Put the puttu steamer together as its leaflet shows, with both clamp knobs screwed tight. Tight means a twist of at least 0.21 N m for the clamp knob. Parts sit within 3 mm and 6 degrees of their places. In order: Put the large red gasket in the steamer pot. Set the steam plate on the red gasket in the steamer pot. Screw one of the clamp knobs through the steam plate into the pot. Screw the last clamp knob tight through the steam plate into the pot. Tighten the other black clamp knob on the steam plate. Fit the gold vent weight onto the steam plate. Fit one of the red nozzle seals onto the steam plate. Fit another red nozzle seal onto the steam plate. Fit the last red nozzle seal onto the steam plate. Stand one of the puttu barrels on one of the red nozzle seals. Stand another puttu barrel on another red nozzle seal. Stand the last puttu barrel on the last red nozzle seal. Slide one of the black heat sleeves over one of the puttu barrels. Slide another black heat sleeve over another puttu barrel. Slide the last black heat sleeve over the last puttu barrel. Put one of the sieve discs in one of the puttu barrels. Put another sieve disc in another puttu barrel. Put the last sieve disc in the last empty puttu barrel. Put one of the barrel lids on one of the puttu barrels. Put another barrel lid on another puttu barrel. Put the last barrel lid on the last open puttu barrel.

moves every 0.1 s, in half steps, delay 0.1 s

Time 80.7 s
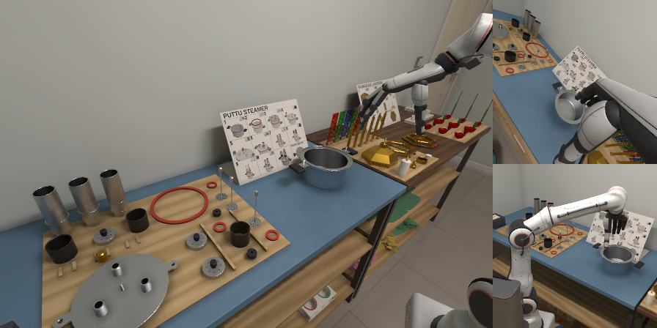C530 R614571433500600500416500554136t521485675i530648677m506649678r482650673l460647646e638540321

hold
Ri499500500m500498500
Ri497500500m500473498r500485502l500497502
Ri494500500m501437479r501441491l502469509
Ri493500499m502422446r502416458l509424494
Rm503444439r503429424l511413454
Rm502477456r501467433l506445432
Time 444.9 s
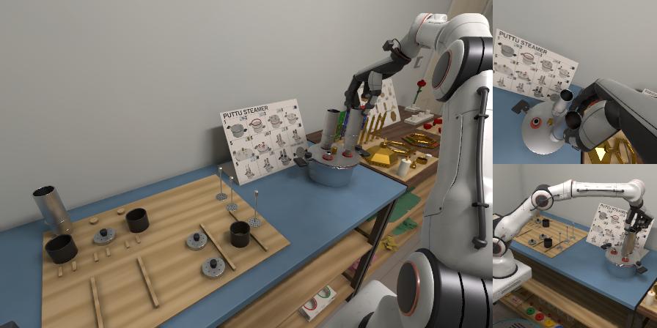C530 R604571471488599488464508593043t522534676i534598678m509599678r485561579l469560572e592519353

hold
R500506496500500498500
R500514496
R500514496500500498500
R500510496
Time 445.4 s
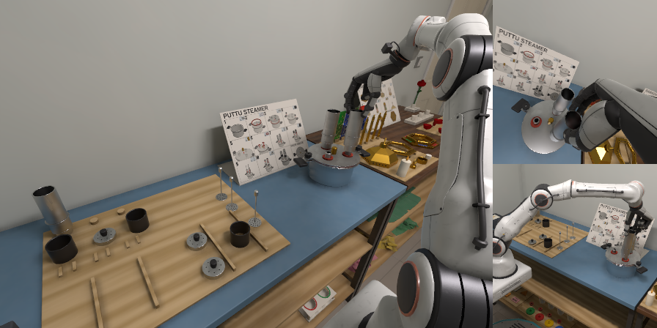C530 R604573471489599488464508593043t522534676i534598678m509598678r485561579l469560572e591518353

R500514496
R500520498t500519496i498490498m501492498
R500528498
R500532498500500500500
R500528498
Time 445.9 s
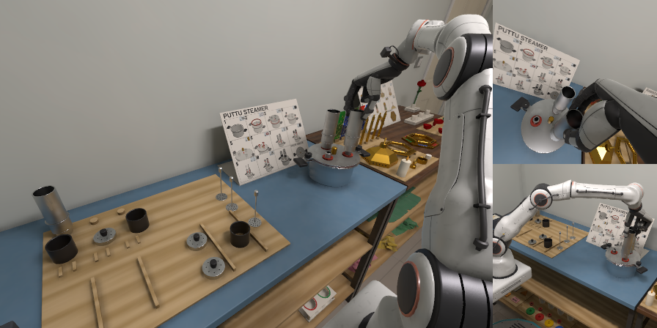C530 R604576470490599488464508593043t521534676i533598678m510598677r486561579l469560572e591518352

R500526496
R498520496
hold
R500506498
hold
R500502498
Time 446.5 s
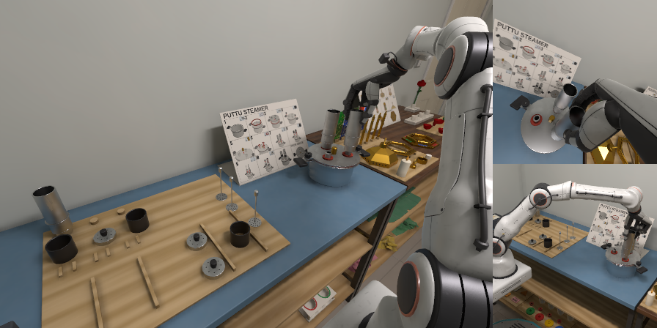C530 R604579470490599488464508593043t521534676i533598678m510598677r485561579l469560572e591517352

R498484498
R496464498
R496454498
R498462498t503520496
R500480498
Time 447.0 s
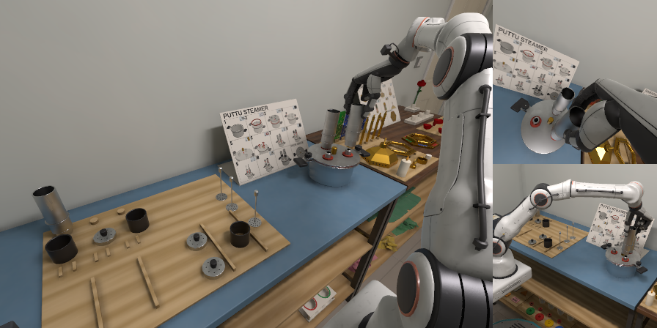C530 R604573471490599488464508593044t521534676i533598678m510598678r486561579l469560572e591518352

hold
hold
hold
R502502488510500500500
R502510480516500500500
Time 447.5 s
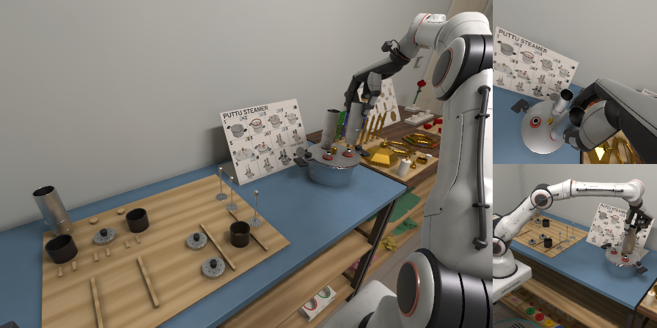C530 R604572471490599489464507593043t521534677i533599678m510598678r485561579l469560572e591518353

R502508482512500500500
R502508492506502500500
R502510498
R498508496
R498510496
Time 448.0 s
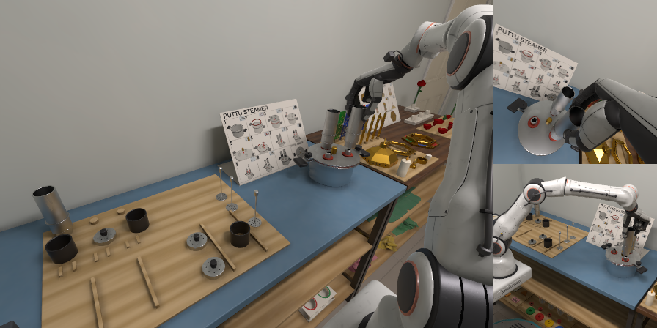C530 R604575469490599496465500594044t521534677i533599678m510598678r485561579l469560572e589512345

R498516496
R500520496
R500516498
R500508498
hold
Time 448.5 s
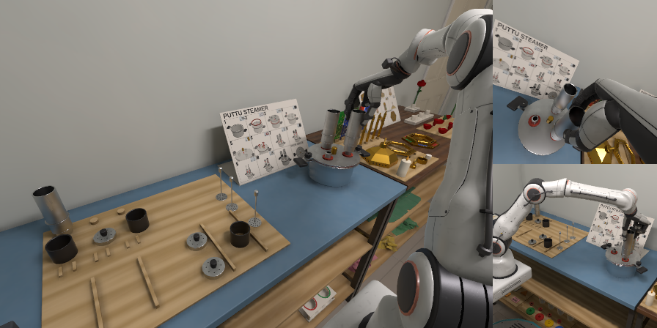C530 R604580469490599496465500594043t522534677i533599678m510598678r485561579l469560572e589512345

R498504496
hold
R498500498
R498482498
R498464498
R498454498
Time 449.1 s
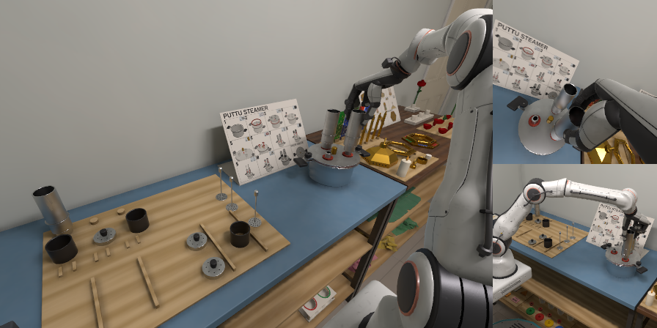C530 R604579469490599496465500594044t522534677i533599678m510598678r485561579l469560572e589512345

R498462498
R498480498
hold
hold
hold
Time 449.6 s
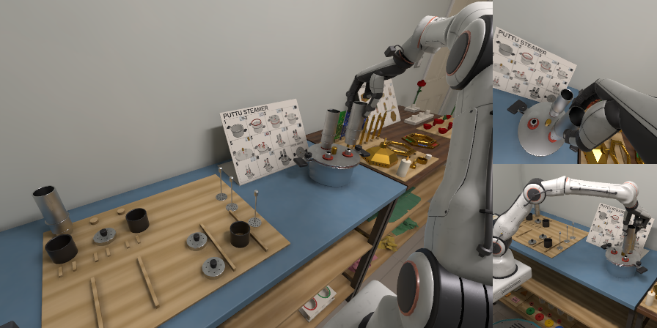C530 R604572469490599496465500594044t522534677i533599678m510598678r485561579l469560572e589512345

R500502488508500500500
R500510480514500498500
R500510480512500498500
R500508488506500500500
R500510494
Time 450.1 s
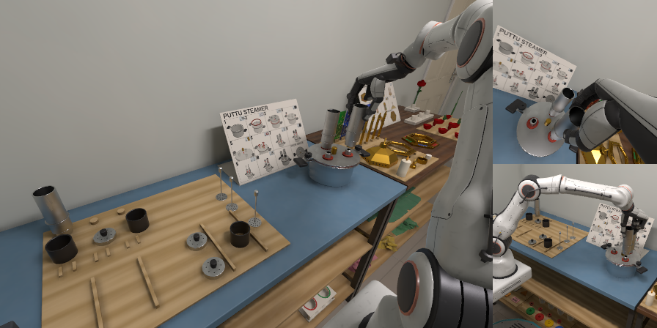C530 R604574467491600503465494593044t522534677i533599678m510598678r485561579l469560572e588508339

R500510496
R498512498
R498518496
R498520496
R498516498
